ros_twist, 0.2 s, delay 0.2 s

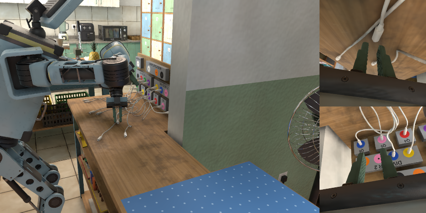R 535 -139 222, 57 0 -82, 1 100 1, 28. L 432 -145 29, -15 -56 -82, 96 -26 0, 18. Base. Camera 51 -1337 568, 44 83 -35, 89 -46 3

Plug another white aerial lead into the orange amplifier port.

right_twist: {linear: {x: 0.000, y: 0.000, z: 0.000}, angular: {x: 0.00, y: 0.00, z: 0.00}}
right_gripper: {position: 0.028}
left_twist: {linear: {x: 0.007, y: 0.021, z: -0.013}, angular: {x: 0.01, y: 0.00, z: -0.05}}
left_gripper: {position: 0.018}
cmd_vel: {linear: {x: 0.000, y: 0.000}, angular: {z: 0.00}}
